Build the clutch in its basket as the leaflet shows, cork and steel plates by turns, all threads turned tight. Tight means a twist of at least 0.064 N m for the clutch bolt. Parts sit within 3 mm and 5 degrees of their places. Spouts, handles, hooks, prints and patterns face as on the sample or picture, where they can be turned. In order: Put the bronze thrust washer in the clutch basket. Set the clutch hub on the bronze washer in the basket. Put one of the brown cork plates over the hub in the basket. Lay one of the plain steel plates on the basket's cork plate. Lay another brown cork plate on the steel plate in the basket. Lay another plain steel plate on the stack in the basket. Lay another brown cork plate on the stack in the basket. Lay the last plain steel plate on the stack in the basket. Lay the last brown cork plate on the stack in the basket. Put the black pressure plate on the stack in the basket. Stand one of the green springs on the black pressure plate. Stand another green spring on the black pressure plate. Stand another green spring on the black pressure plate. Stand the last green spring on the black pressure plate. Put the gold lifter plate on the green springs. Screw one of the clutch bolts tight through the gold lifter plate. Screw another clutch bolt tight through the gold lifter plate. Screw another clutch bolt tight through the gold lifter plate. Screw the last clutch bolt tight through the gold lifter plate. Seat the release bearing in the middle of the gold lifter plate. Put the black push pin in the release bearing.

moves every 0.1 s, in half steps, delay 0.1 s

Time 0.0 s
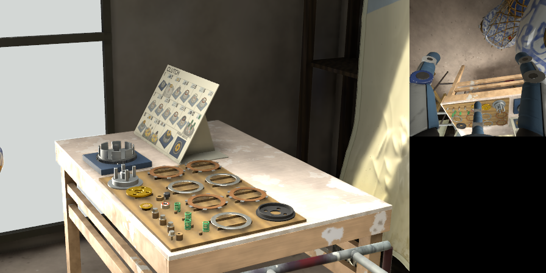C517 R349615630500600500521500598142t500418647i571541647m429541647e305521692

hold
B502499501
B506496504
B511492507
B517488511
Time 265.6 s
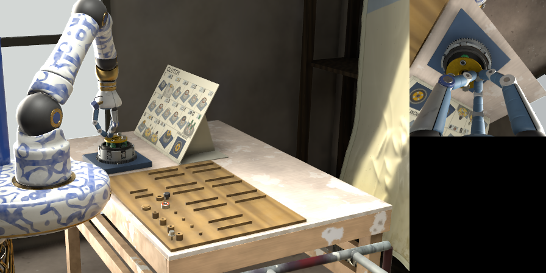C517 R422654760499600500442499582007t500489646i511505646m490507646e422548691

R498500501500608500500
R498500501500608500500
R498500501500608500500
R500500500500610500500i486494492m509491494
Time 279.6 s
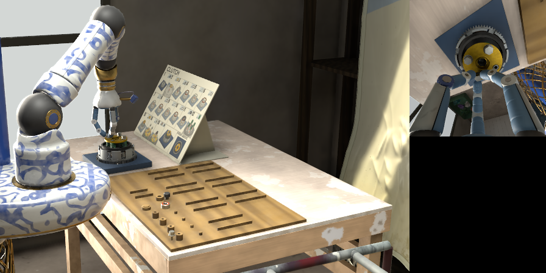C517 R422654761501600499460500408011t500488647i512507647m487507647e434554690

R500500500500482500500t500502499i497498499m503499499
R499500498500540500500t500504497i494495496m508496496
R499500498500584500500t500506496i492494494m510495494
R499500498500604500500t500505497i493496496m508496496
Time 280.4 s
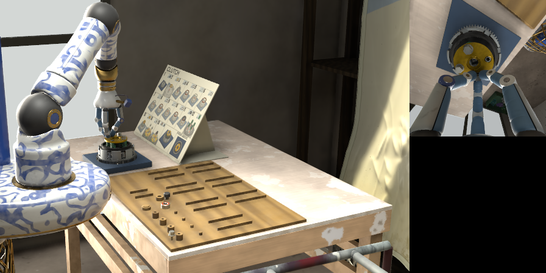C517 R422654761500600499406499465008t500489646i511505646m489507646e430552690

R500498500500608500500
R500498500500608500500
R500498500500608500500
R500498500500606500500
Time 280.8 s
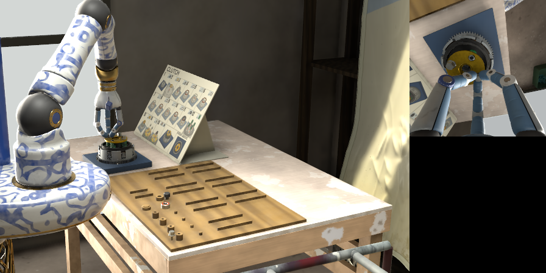C517 R422655761499600499409500542007t500489646i510505646m489506646e424550691

R500498500500606500500
R500498500500606500500
R500498500500608500500
R500498500500608500500e462494505
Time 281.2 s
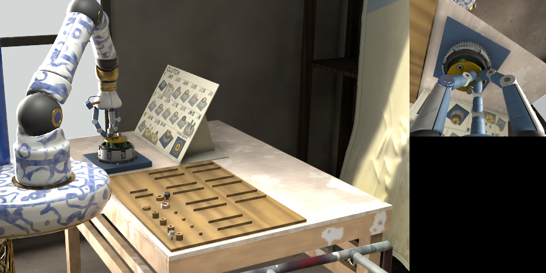C517 R422655760498600500466500594007t500489646i510505646m489506646e419548692

R500498500500608500500
R500498500500606500500
R500500500500606500500
R500498500500606500500
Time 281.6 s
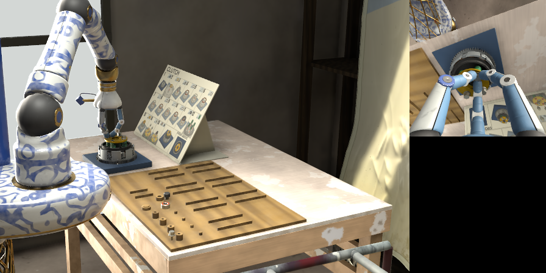C517 R421655760499600501543500590007t500489646i510505646m489506646e412547693

R500498500500608500500
R502500501500608500500
R502498499500606500500
R502498499500606500500
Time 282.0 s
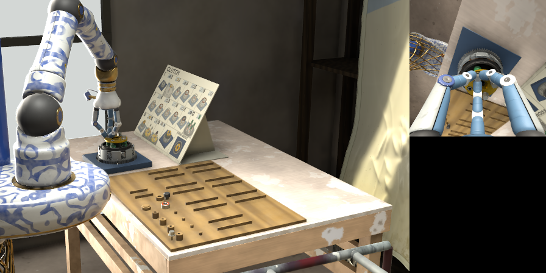C517 R422655761499600501594500533007t500489646i510505646m489506646e405547694

R502500499500606500500i490497496
R500498500498608501500
R500498500498600501500
R502500499500564500500
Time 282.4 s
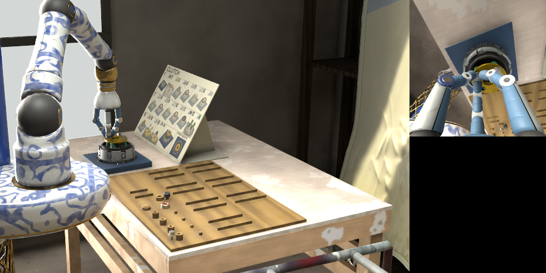C517 R422655761500600501590500457007t500489646i510505646m489506646e399548695

hold
hold
R500498500
R500498500500502500500t500509496i490496494m510494495
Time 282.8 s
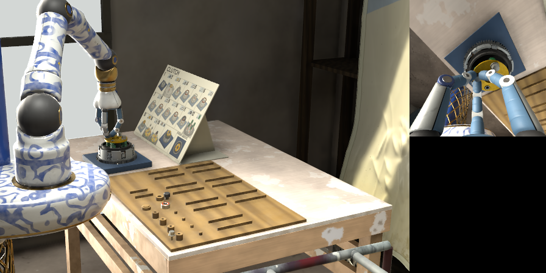C517 R422655761500600501580500441007t500489646i510505646m488505646e397548695

R500498500500514500500t500511495i487494492m513492493
R500498500500528500500
R500500500500534500500t500511494m513492492
R501500498500536500500i487493492
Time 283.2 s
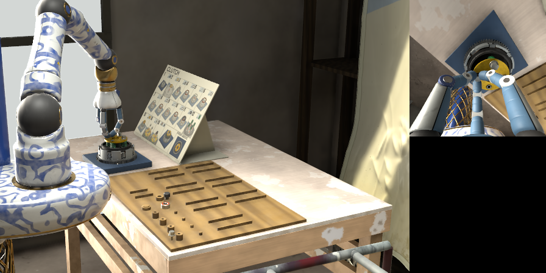C517 R422655761500600501571500430007t500489646i509506646m488505646e396548695

R501498498500536500500
R500498500499536498500
R500498500500536500500
R500498500500538500500
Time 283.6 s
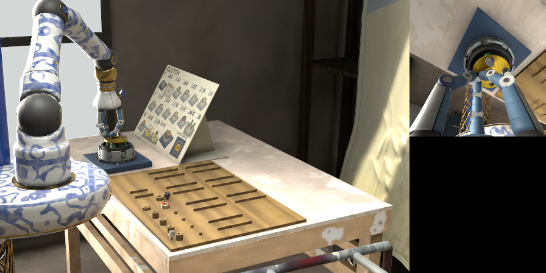C517 R422655761501600500550500414007t500489646i509506646m488505646e394549696

R500498500500536500500
R500498500500536500500
R499498498500536500500e483506505
R502498499500536500500
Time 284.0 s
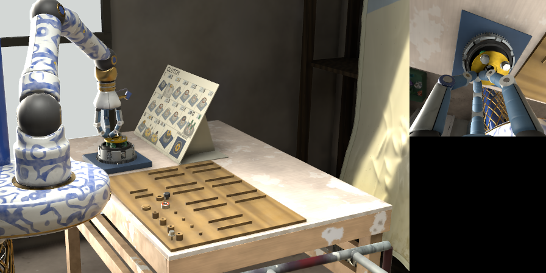C517 R422655761501600500525500403007t500489646i510505646m489506646e392550696

R502498499500536500500
R502498499500536500500
R500498500500536500500
R500498500500538500500
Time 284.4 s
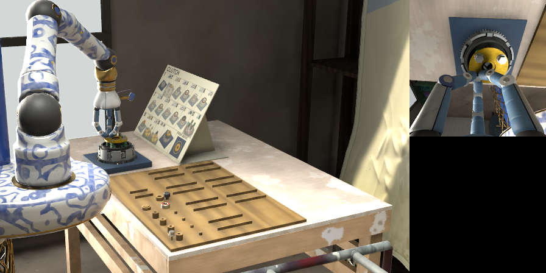C517 R422655761501600500499500400007t500489646i510504646m490507646e389551697

R501498498500538500500
R501498498500536500500i485496492m511488492
R501498498498536501500
R502498499498534501500e483512505
